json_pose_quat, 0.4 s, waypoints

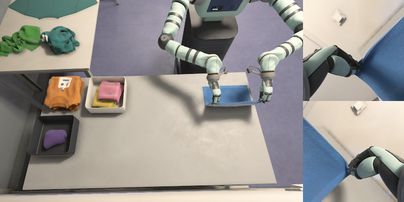R 693 -126 900, 38 0 -93, 93 1 38, 0, tips 12 37 103, 17 47 105, 4 47 104. L 692 122 899, 37 0 -93, -93 0 -37, 0, tips 11 -36 104, 19 -38 104, 2 -47 106. Base. Camera 1094 -441 1797, -42 -1 -91, 3 100 -3
{"right": {"position": [0.693, -0.126, 0.900], "rotation": [0.137, 0.691, 0.696, 0.137], "gripper": 0.000, "thumb": [0.012, 0.037, 0.103], "index": [0.017, 0.047, 0.105], "middle": [0.004, 0.047, 0.104]}, "left": {"position": [0.692, 0.122, 0.899], "rotation": [0.134, -0.695, 0.694, -0.134], "gripper": 0.000, "thumb": [0.011, -0.036, 0.104], "index": [0.019, -0.038, 0.104], "middle": [0.002, -0.047, 0.106]}, "base": [0.000, 0.000, 0.000]}

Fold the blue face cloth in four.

{"right": {"position": [0.673, -0.126, 0.891], "thumb": [0.015, 0.047, 0.099], "index": [0.017, 0.037, 0.101], "middle": [0.004, 0.044, 0.102]}, "left": {"position": [0.671, 0.122, 0.889], "rotation": [0.139, -0.696, 0.691, -0.136], "thumb": [0.014, -0.052, 0.097], "index": [0.017, -0.032, 0.101], "middle": [0.003, -0.039, 0.102]}}
